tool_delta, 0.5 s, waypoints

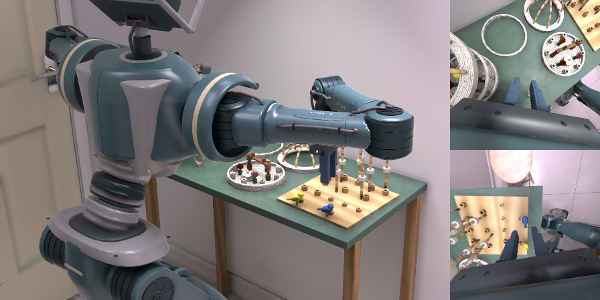R 215 743 1479, 2 100 -1, -52 0 -85, 27. L -82 750 1831, 48 87 1, 1 0 -100, 21. Base. Camera 864, -2 41 91, 100 4 0

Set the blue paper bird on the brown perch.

R499500553500498518500 L480482494509508486500 B500500500
